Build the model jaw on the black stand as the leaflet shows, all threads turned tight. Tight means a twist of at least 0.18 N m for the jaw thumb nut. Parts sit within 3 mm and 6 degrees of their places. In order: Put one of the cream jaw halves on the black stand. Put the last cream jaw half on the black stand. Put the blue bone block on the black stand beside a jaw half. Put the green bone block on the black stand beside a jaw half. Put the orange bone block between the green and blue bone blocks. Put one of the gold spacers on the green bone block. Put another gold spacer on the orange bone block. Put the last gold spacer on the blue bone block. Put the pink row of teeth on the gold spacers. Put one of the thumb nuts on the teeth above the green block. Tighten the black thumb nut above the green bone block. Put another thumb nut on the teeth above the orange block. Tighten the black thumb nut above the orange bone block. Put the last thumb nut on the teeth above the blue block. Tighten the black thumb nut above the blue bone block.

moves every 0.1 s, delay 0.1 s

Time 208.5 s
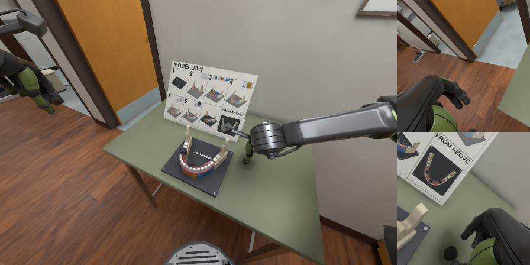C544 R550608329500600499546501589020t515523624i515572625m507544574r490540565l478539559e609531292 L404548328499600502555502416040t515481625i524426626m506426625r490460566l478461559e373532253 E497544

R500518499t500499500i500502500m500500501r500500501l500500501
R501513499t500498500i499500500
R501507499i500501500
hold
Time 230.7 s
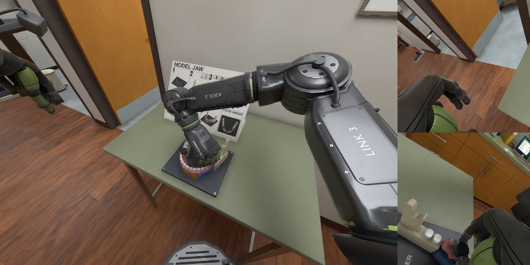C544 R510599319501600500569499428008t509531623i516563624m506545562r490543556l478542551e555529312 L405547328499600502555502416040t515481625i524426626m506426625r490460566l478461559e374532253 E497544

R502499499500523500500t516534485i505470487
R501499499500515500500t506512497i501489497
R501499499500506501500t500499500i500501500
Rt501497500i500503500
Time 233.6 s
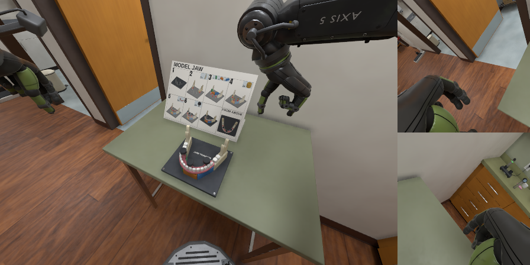C544 R556556330500600500599500489042t515508624i515586626m506543574r490540566l479539560e586496283 L404547328499600502555502416040t515481625i524426626m506426625r490460566l478461559e373532253 E497544

R503497500
hold
hold
hold
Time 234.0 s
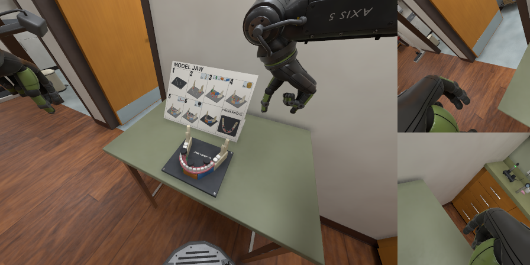C544 R558555330500600500600500493042t515508624i515586626m506543574r490540566l479539560e588496282 L404548328499600502555502416040t515481625i524426626m506426625r490460566l478461559e374532253 E497544

hold
hold
hold
hold
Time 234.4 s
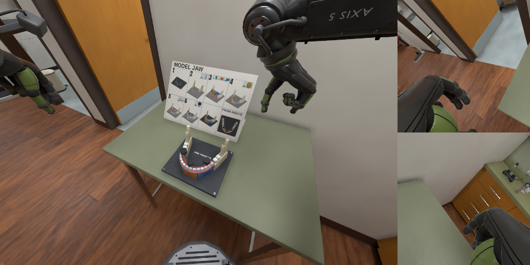C544 R558555330500600500600500493042t515508624i515586626m506543574r490540566l479539560e588496282 L404548328499600502555502416040t515481625i524426626m506426625r490460566l478461559e373532253 E497544

hold
hold
hold
hold
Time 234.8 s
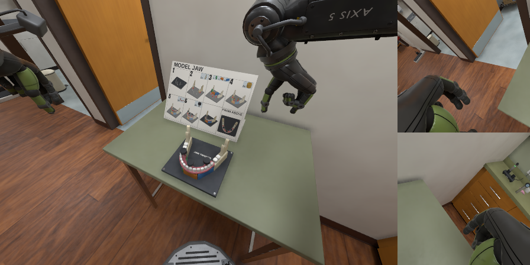C544 R558555330500600500600500493042t515508624i515586626m506543574r490540566l479539560e588496282 L404548328499600502555502416040t515481625i524426626m506426625r490460566l478461559e374532253 E497544

done
